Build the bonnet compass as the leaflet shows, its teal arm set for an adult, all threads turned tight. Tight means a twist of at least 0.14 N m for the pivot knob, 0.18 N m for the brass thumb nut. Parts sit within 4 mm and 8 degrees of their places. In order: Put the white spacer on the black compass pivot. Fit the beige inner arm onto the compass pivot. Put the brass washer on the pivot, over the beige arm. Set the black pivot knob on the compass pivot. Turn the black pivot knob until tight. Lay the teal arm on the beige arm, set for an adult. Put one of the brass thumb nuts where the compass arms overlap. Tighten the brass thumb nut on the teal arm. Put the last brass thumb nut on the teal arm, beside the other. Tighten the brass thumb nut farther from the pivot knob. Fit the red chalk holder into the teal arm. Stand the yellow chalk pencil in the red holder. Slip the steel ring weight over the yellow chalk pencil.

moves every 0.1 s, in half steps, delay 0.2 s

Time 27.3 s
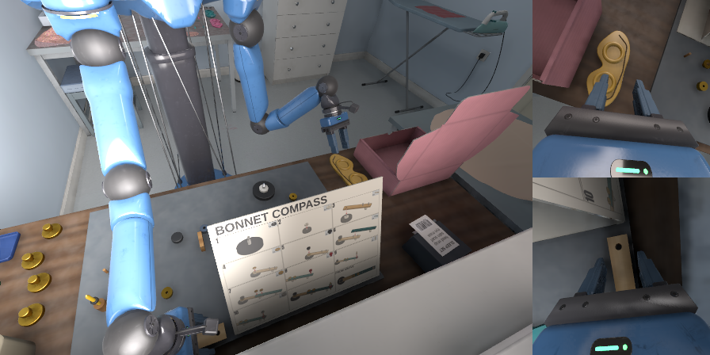C548 R473665273534593512534500406055e424609341 L577646418532579448415500447045e502654467

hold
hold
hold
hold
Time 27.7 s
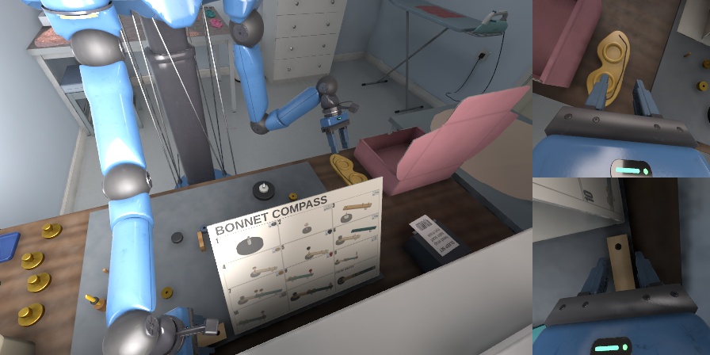C548 R473666273534593512534500406041e424609341 L577646418532579448415500447045e502654467

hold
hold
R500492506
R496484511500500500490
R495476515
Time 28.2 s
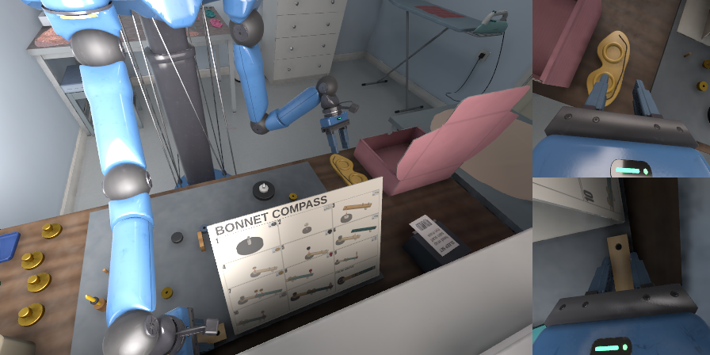C548 R473665274534593512534500406033e424609341 L577646418532579448415500447045e502654467

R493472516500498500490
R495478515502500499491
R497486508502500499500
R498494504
